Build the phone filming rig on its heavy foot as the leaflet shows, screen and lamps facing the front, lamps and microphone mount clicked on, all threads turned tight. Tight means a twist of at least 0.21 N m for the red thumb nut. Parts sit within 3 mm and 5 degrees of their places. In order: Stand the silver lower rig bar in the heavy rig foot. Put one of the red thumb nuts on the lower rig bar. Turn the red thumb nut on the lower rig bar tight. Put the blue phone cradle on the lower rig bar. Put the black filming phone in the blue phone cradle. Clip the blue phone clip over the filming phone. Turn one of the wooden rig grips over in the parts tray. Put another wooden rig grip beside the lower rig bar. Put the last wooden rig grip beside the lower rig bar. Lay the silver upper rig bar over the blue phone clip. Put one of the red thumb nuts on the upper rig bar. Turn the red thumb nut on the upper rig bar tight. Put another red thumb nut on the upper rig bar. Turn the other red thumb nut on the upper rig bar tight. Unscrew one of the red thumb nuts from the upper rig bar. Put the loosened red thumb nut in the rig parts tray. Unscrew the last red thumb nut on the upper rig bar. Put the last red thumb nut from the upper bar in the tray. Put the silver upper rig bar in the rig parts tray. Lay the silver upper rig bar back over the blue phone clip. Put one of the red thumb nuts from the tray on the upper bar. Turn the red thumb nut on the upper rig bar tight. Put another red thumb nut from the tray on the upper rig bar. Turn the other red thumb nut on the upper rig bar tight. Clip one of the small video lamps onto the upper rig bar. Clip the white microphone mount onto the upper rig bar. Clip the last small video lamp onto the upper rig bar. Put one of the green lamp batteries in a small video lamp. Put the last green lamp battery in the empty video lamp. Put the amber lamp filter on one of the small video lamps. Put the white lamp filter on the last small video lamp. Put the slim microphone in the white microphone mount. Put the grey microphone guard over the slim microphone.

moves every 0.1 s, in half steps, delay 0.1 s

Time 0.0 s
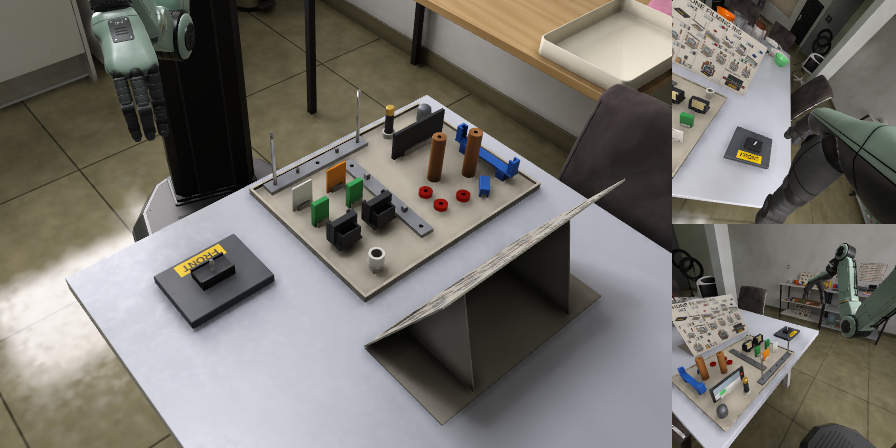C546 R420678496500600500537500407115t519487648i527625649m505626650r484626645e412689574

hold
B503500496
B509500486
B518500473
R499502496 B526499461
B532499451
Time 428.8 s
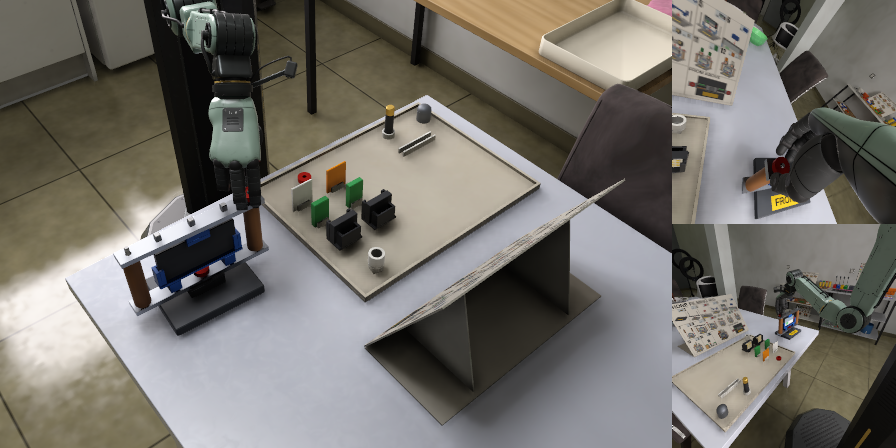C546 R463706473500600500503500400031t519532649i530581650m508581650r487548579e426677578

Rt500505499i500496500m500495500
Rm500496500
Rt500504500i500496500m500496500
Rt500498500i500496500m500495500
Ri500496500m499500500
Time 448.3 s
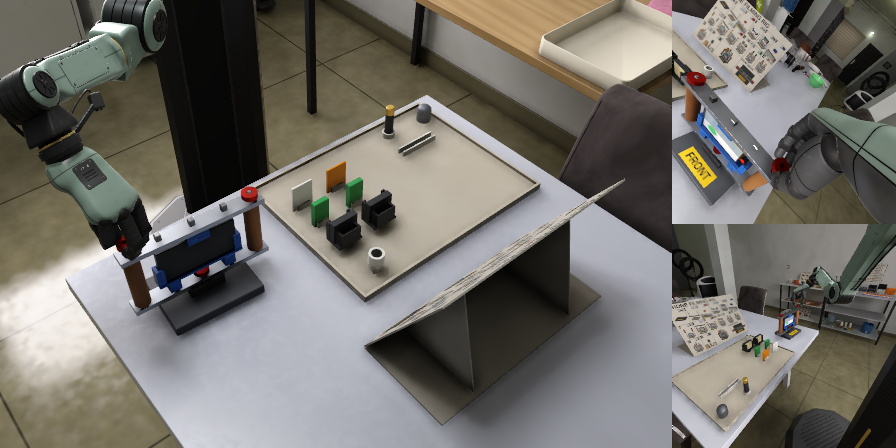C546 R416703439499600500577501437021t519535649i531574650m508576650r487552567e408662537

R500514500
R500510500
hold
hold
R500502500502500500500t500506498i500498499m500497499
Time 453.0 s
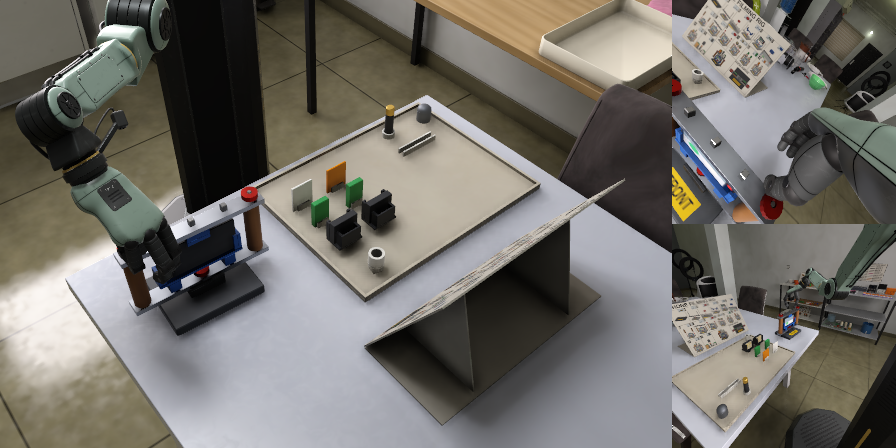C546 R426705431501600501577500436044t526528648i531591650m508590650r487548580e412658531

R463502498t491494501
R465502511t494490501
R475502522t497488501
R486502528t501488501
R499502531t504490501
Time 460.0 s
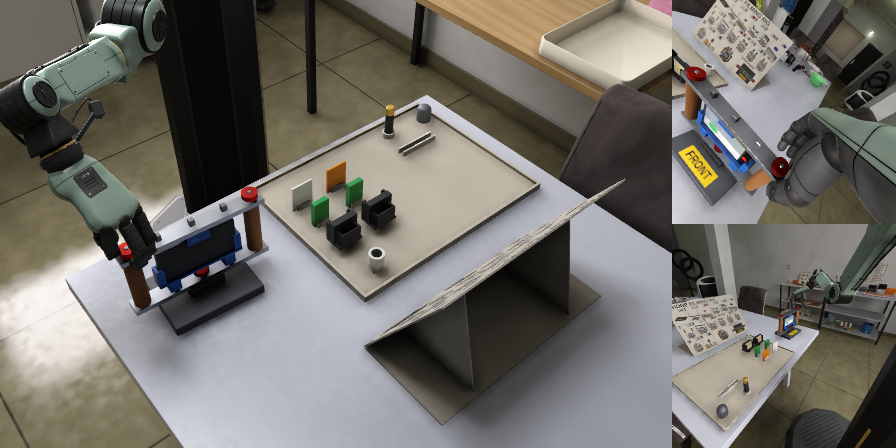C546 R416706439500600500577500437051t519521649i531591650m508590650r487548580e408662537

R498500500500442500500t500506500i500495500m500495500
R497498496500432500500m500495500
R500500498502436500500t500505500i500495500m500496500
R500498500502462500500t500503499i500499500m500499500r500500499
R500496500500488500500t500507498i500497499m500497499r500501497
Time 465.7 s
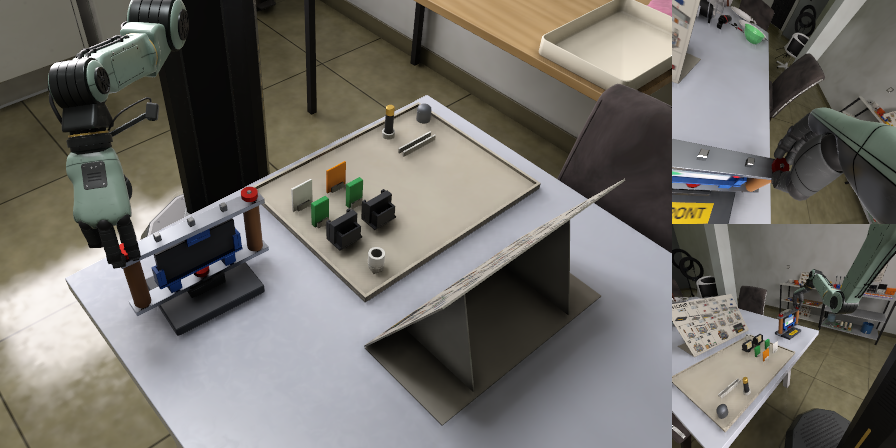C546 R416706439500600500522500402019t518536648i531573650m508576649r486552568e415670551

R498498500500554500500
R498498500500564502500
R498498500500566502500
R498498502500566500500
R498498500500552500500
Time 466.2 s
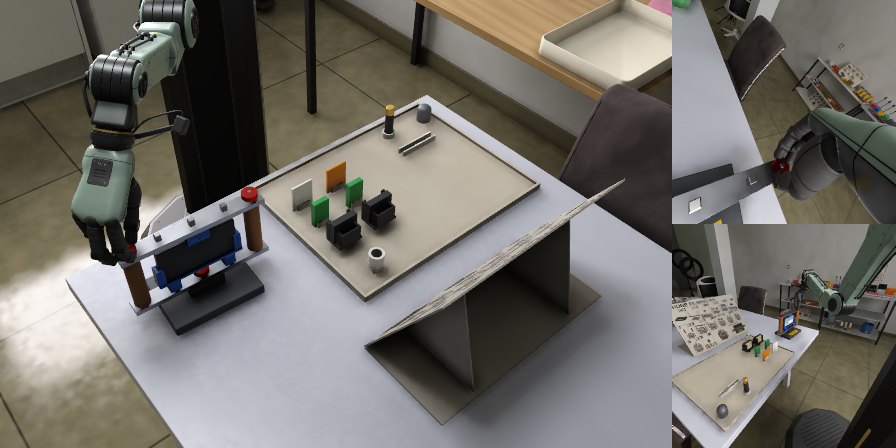C546 R416706439500600500471500404018t517537648i531572650m508576649r486552568e420671553

R498498500500526502500t507523493
hold
R496498503
hold
R496498503500514500500t509523493
R496498503502542500500
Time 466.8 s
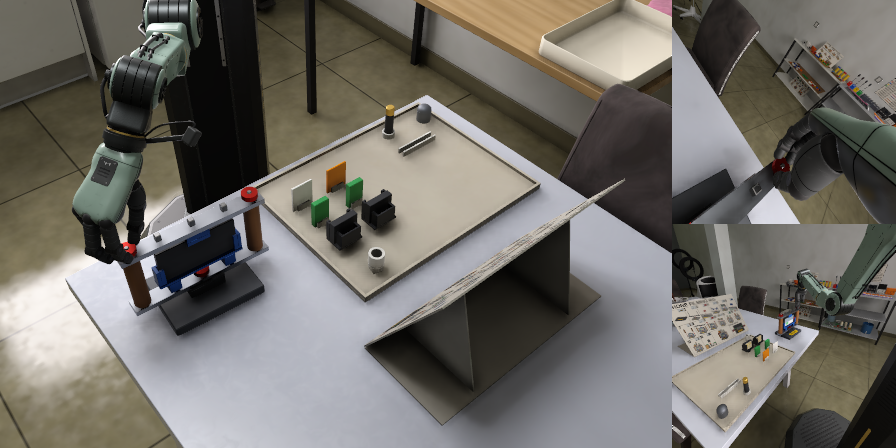C546 R416706439500600500455500411018t516537648i531572650m508576649r486552568e422670552

R496498503502548500500
R496498503500528500500
R496498503t510523492i497487495m500488495
hold
hold
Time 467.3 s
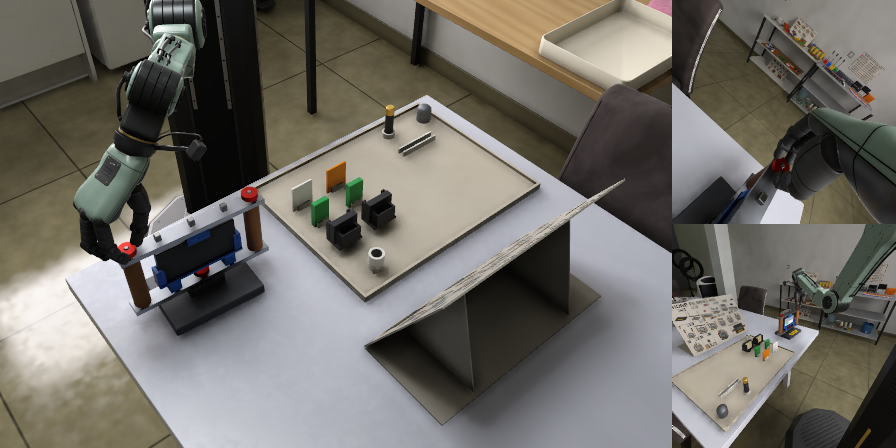C546 R416706439500600499433500426018t516537648i531572650m508575649r486552568e425669549

R498498502500500500500
Rt511523492
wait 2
Rt508515496i498492497m499492497
Rt502504499i499498499m500498499
Rt500499500i500501500m500501500
hold
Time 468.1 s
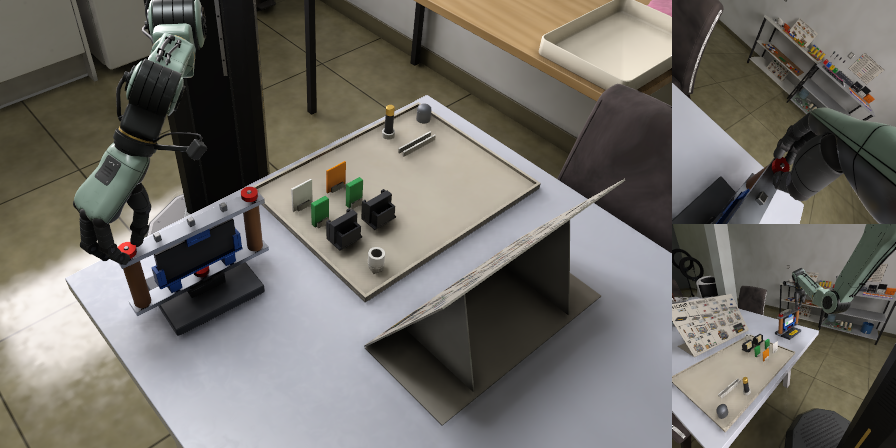C546 R416706439500600499433499425020t516536648i532573650m508576649r486552568e425669549

Ri500501500m500501500
Rt501500500
Rt500497500i499503500m500503500
Rt501493500i500509500m500507500r500498504
R500502500t502493500i499510499m500505500r500499506
Rt503497500r500499506
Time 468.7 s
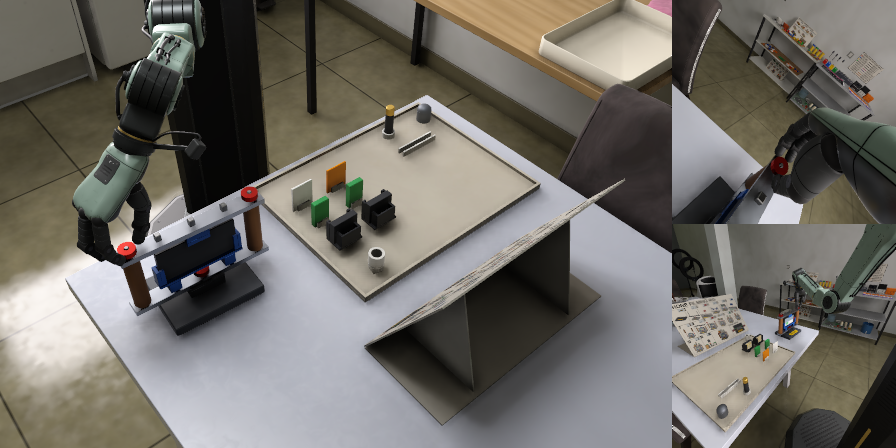C546 R416706439500600499433499426033t517530648i532581650m508582650r486550570e425669549

Ri499501500r500499507
Rr500499506
R500500500500492500500r500499504
R500498500502466500500
R498498502502442500500
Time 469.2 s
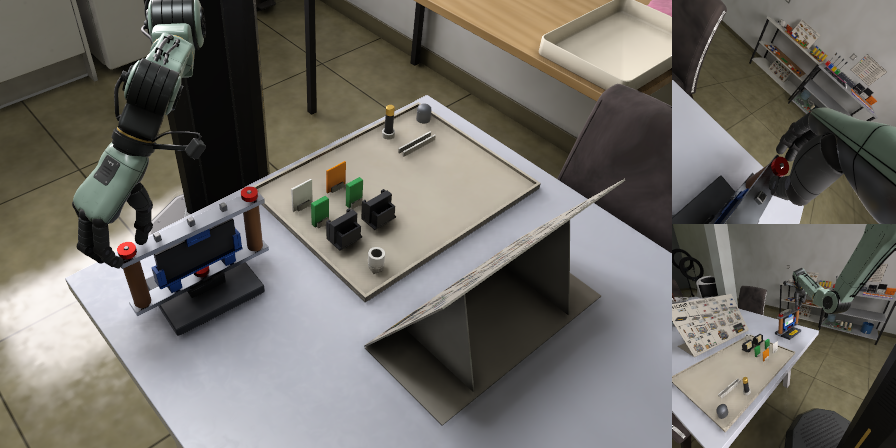C546 R416706439500600500438500422036t519528648i531584650m508583650r487549579e424669549

R496498503500450500500
R498500502498476500500
Rr500500501
hold
hold
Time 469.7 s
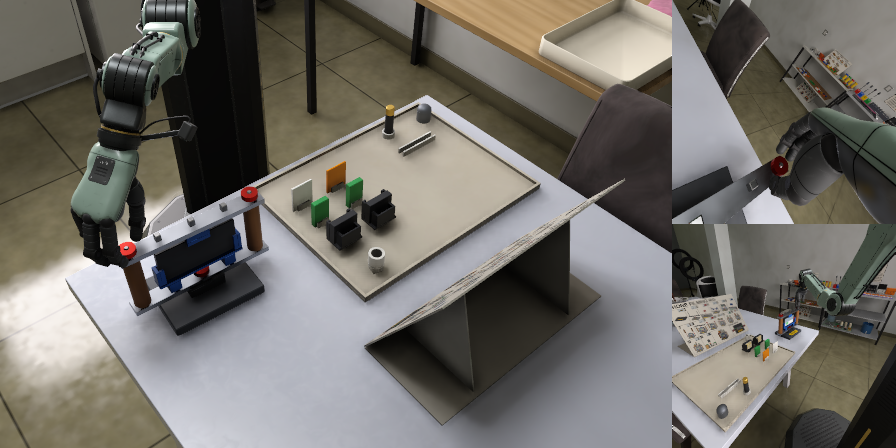C546 R416706440500600500462500407036t519529648i531584650m508583650r487548580e421670553

R500502498t500499500i500501500
R500504498t501504500i500498500m500498500r500500499
R502502498t500500501i500499500m500499500r500500499
Rt500502500m500499500
Rt500499500m500501500r500500501
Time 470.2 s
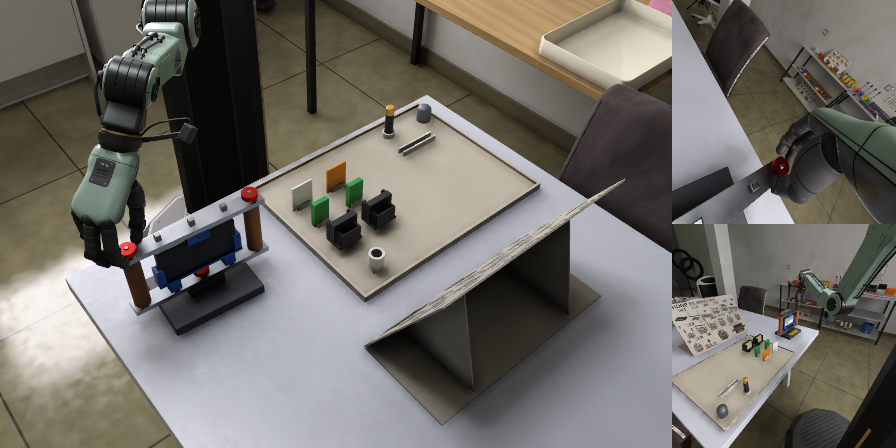C546 R416706439500600500462500407034t519530649i531583650m508582650r487549579e421670552

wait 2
Rt500501500i500499500m500499500
Rt500504500i500496500m500496500
Rm500496500
Rt500504500i500496500m500495500
Rt500503500i500496500m500495500
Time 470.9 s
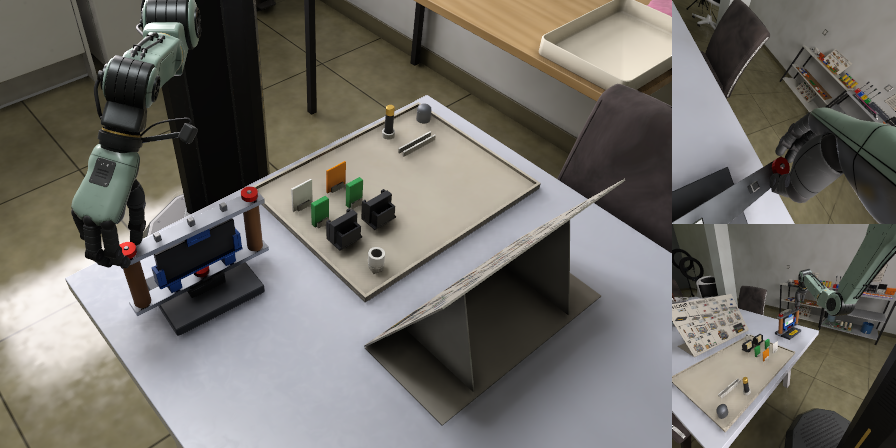C546 R416706439500600500462500407028t519533648i531580650m508580650r487549580e421670552

Rt500503500i500496500m500495500
Rt500498500i500496500m500501500
Ri500496500m500501500
Ri500496500
Rt500504499i500499499m500498499r500500499
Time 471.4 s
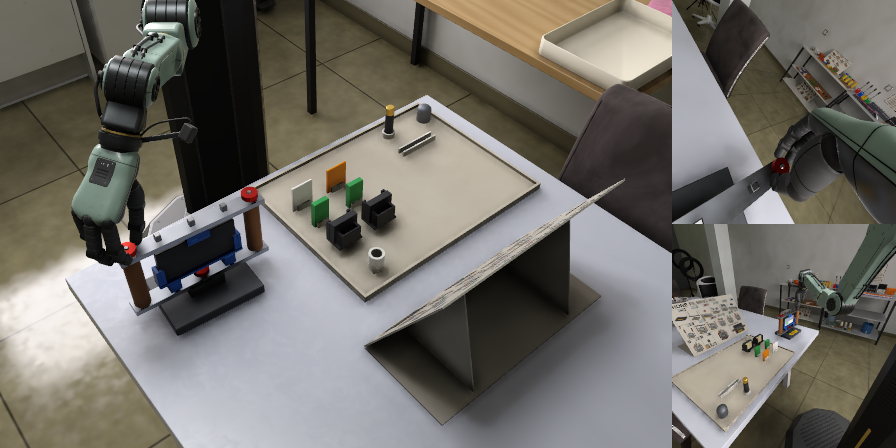C546 R416706439500600500462500407024t519532648i531574650m508577650r487549580e421670552

Rt501513497i499496498m500494497r500500497
Rt502521494i498492497m500490496r500500496
Rt501517496m500492498r500500496
Rt501515496m499492498r500500497
Rr500500497
Rr500500497
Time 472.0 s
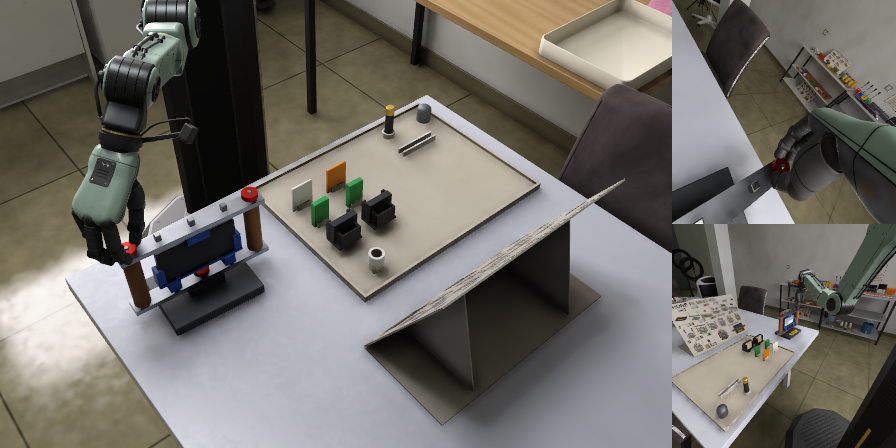C546 R416706439500600500462500407020t520536648i530573649m508576650r487549575e421670552

Rr500501497
R500500500500504500500r500501497
R500500500500528500500
R498500500502554500500r500501497
R498500500502566500500
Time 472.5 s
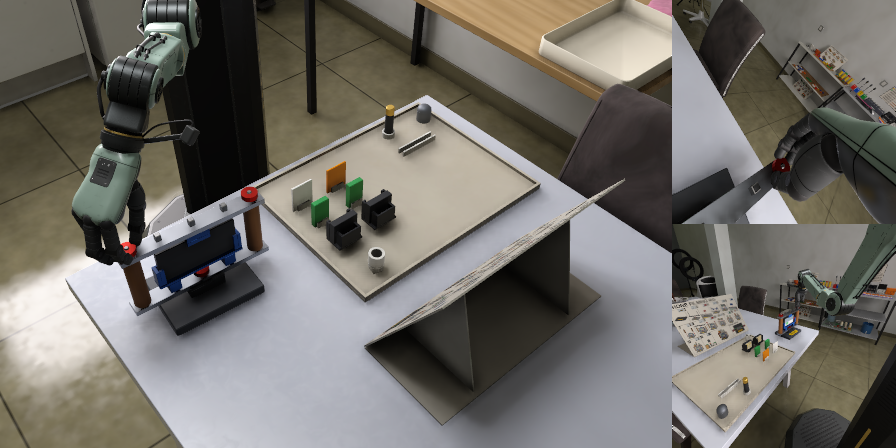C546 R416706439500600500454500411019t519536648i530572649m508576650r487550570e422670552

R500500500500572500500t504515496i499494498m500492496r500501498
R498500500500576502500t507516496i499494498m500491496r500501499
R496500503502562502500t510519495i498493498m500488495
R496498503502532500500t513522494i498493498m499486495
R497498505t515522494m499486494
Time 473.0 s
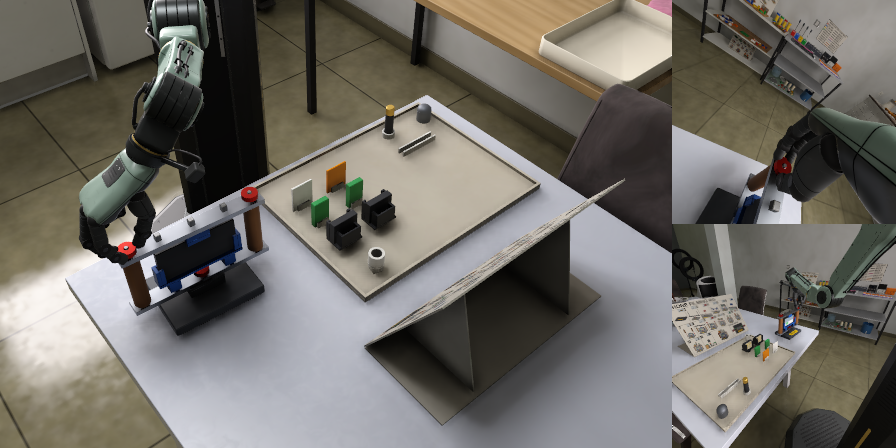C546 R417706438500600499410500456017t511537647i531569649m508577650r486551568e428664540

Rt517522494m499485494
hold
R498498502500500500500t518522493i497493497
hold
hold
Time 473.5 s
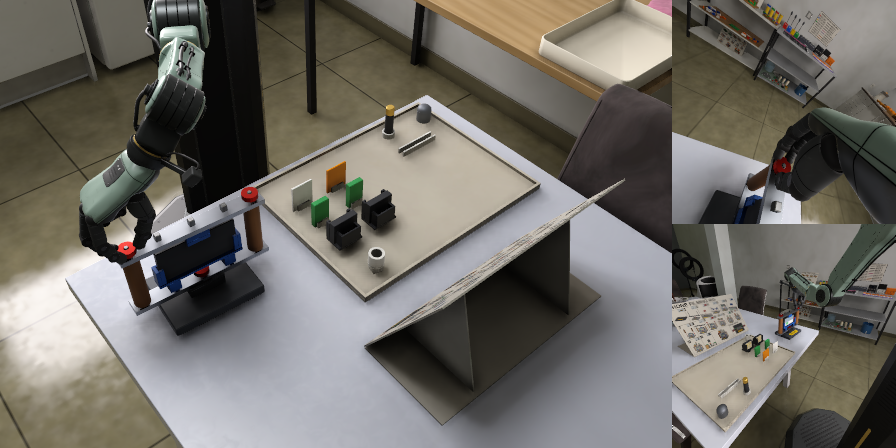C546 R416706439500600500409500458017t513537647i532570649m508577650r486551568e429664539

hold
R500500500500500500500
Rt516522493i497491497
hold
hold
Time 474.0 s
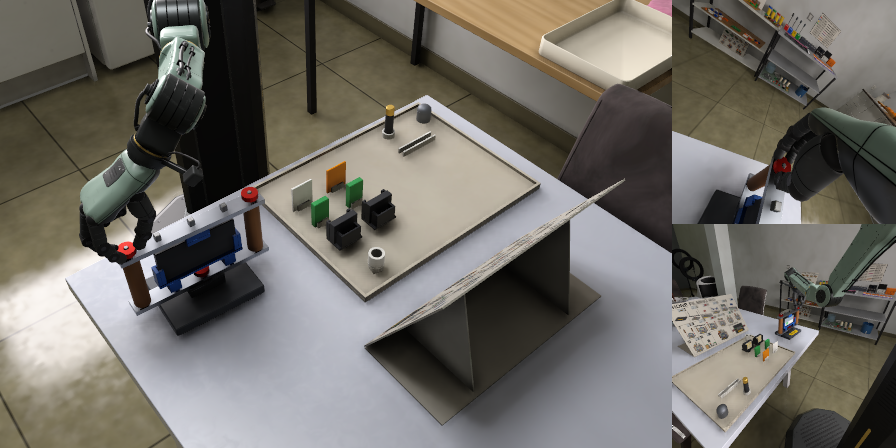C546 R417706439500600500410500457018t514537647i531571649m508577650r486551568e429664540

Rt513517495i498493497m499489495
Rt504506499i499497499m500496499
Rt500499500i500501500m501500500
Rm500501500
Rt501500500i500501500
Rt501500500i500501500m500501500
Rt501497500i500503500m500503500
Rt503493500i500511500m500507499r500499503
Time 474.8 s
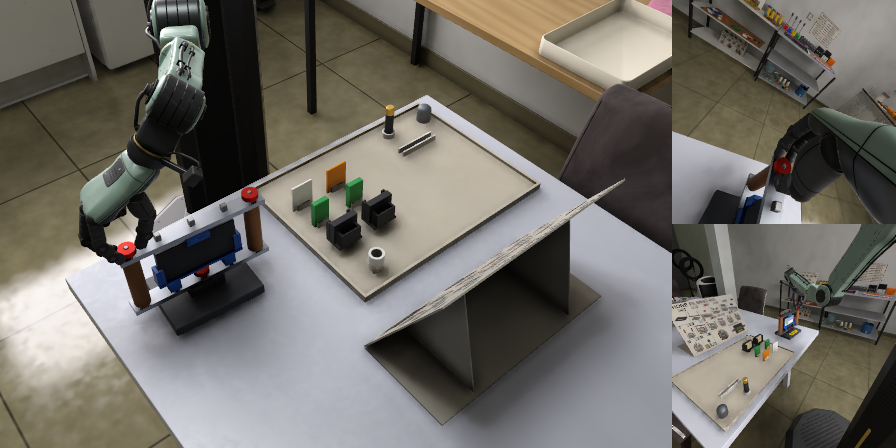C546 R417706439500600500409500458022t514535648i532573649m508579650r486551568e429664539

Rt504493500i500512500m500508499r500498507
Rt504497501i499509501m500504500r500497508
R500496500i499502501m500499501r500499507
R500478502500502500500r500500505
R503462504t501500500i500498500r500500503
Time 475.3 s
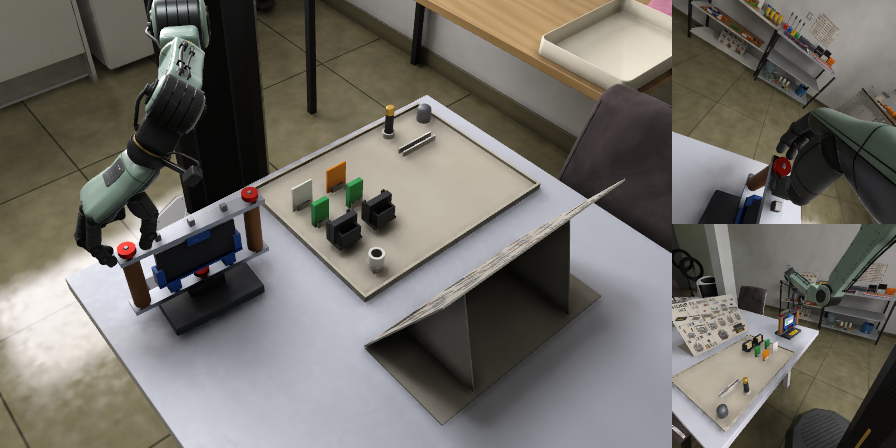C546 R416706439500600500409500458038t518528649i531585650m508586650r487548576e429664539

R522464513502488500500
R544472524502474500500
R555482530500466500500
R559488529500464500500
R561494529502464500500
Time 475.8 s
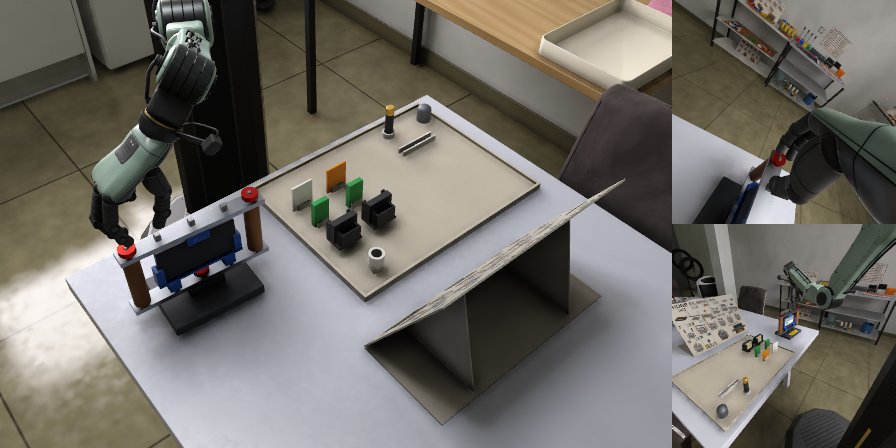C546 R425698443500600500417500444037t519528649i531584650m508584650r487548579e430666544

R561496529502464498500
R561498529502464498500
R561498531500464498500
R562500533500464498500
R559502531502464498500
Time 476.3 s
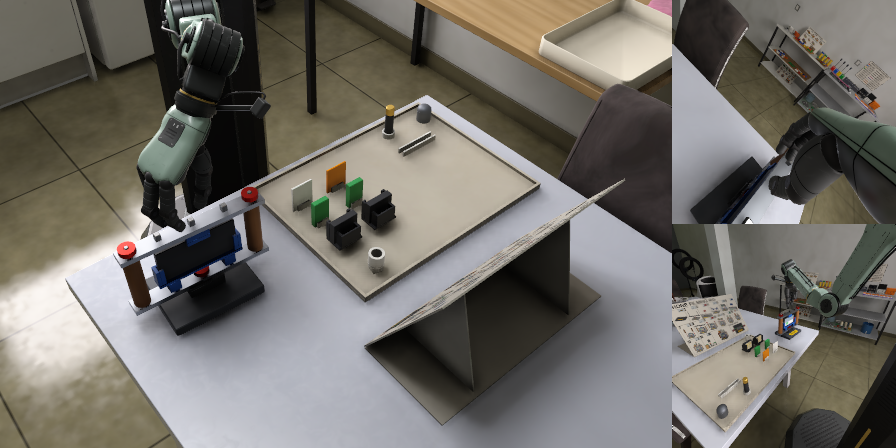C546 R442696452500600501441501419037t519528649i531584650m508584650r487548579e432671555

R559504529502464500500
R559504529502464500500
R561506529502464498500
R561508529502464498500
R561508531500464498500
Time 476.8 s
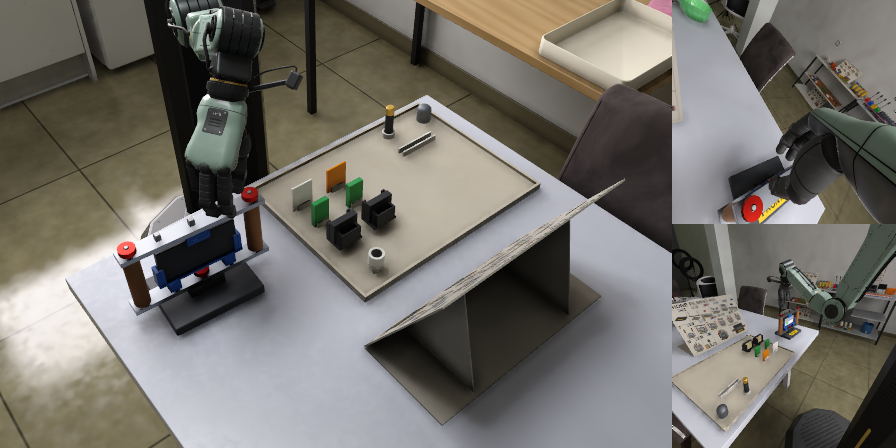C546 R459697460500600502473502404037t519528649i531584650m508584650r487548579e432673563

R561508531500464498500
R559512529502464498500
R561514529502464500500
R561516529502464500500
R561520531502464498500
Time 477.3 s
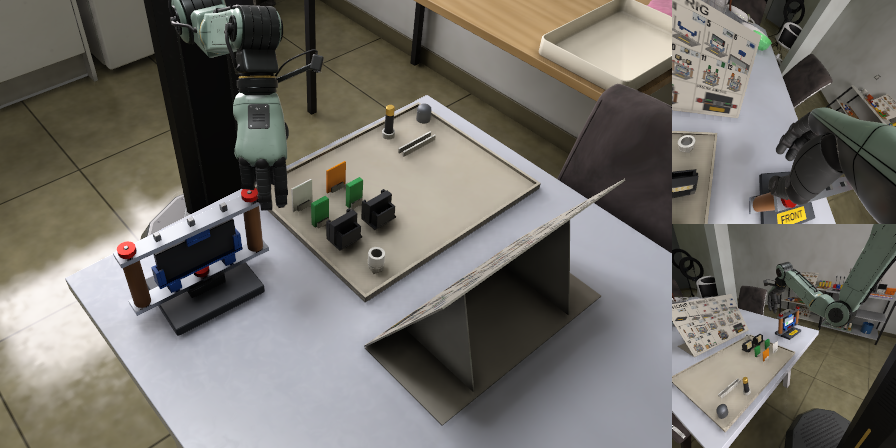C546 R476700468499600502507502400037t519528649i531584650m508584650r487548579e432674568

R559522531502464498500
R559526531502464498500
R561532529500464498500
R561540529500464500500
R559552529502466500500
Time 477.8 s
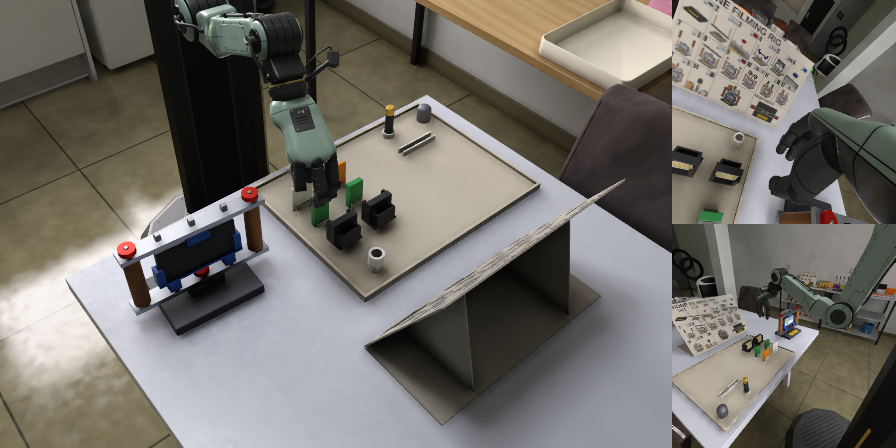C546 R493707477498600503541503409037t519528649i531584650m508584650r487548579e433675570

R555564526502468498500
R539570518500476498500
R522568511500488498500
R509554505500496498500
R502536502500498498500
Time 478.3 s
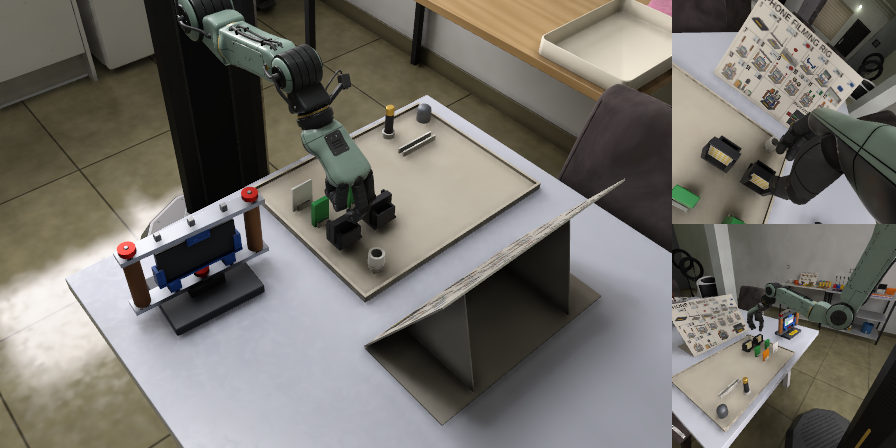C546 R505724483497600503563504422037t519528649i531584650m508584650r487548579e434675571

R500516500
hold
hold
R498516498500502500500t500498500i500502500m500501500
R498534498i500503500m500502500
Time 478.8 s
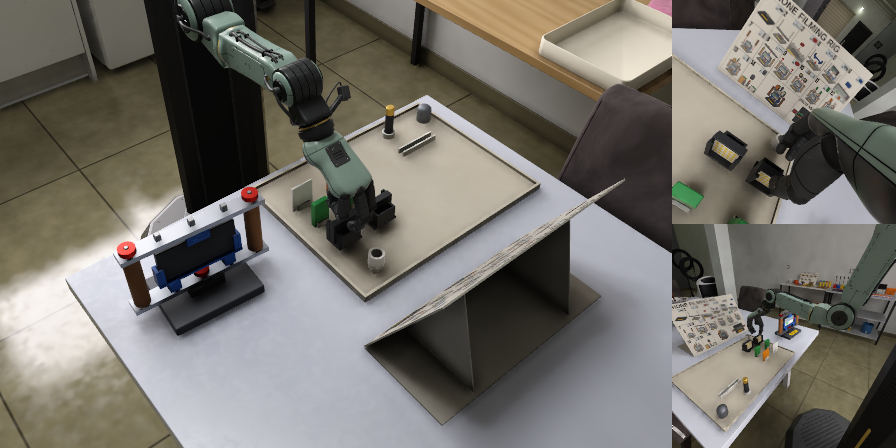C546 R506729483498600503564504423037t519528649i531584650m508584650r487548579e434675572

R498542500500502500500
R500538500
R500530500
R500520500
hold
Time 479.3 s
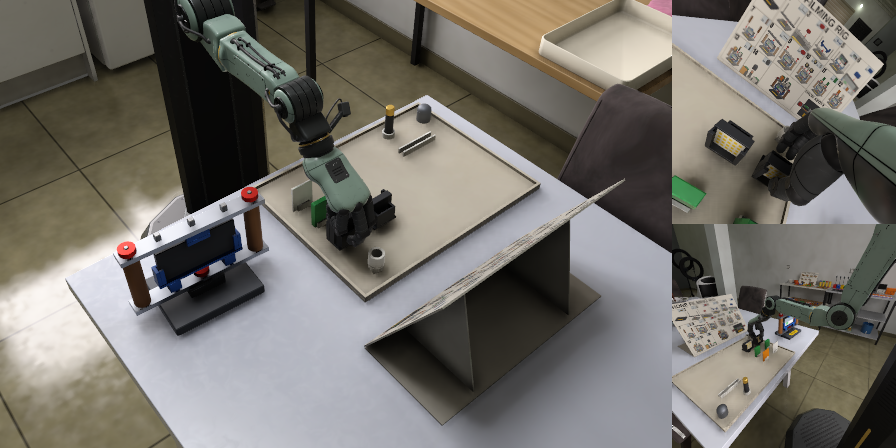C546 R506738483498600503563504422041t519527649i531586650m508586650r487548579e434675572

hold
hold
hold
Rt500504500i500496500m500496500
Rt500505500i500494500m500494500
Rt500505500i500494500m500494500
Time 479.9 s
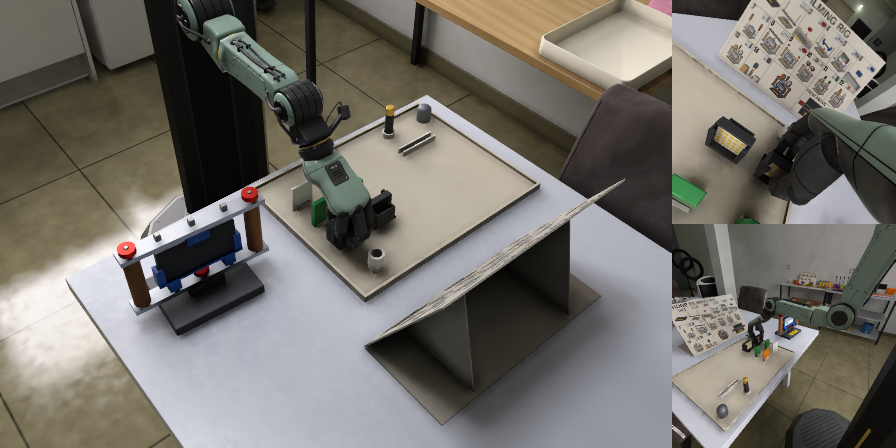C546 R506740483498600503563504422037t519529649i531584650m508584650r487548579e434675572

Rt500504500i500494500m500494500
Rt501500500i500494500m500499500
Rt501505499i499497499m500496498
Rt502519495i498492497m500491496r500500497
Rt503531490i498486495m500486494r500500496
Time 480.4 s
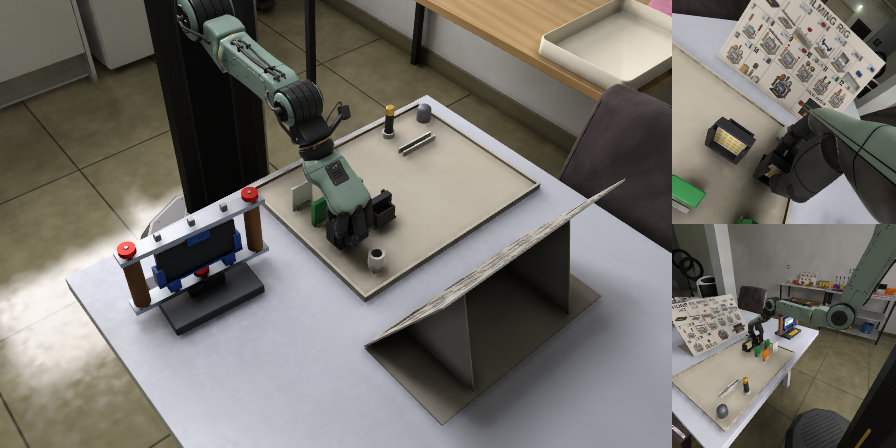C546 R506740483498600503563503422029t520531649i531579650m508579650r487548579e434675572

Rt503533488i498484495m499485494
Ri498483495m499484494r500500497
R500500500r500500497
Rr500500497
Rm499483493r500501497
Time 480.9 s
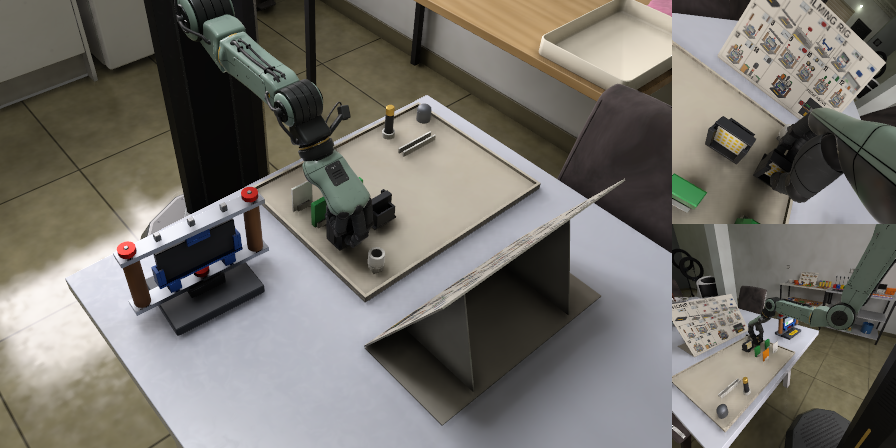C546 R506740483498600503563503422026t520534648i531579650m508579650r487548573e434675572

R498488500
R498466500r500501497
R494442499
R487420496r500501498
R476408491
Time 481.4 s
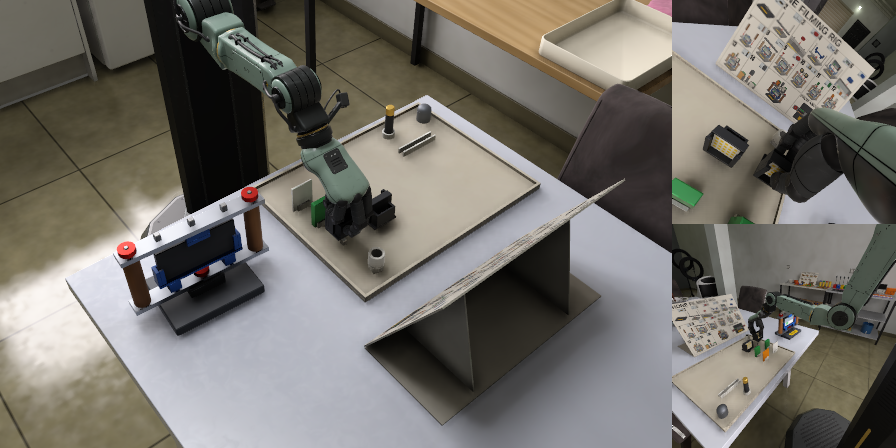C546 R505730483498600502563503422026t520534648i531579650m507579650r487550569e433675572

R465402485500502500500r500502499
R453404481
R442410476502502500500
R433418474
R425426471502502502500
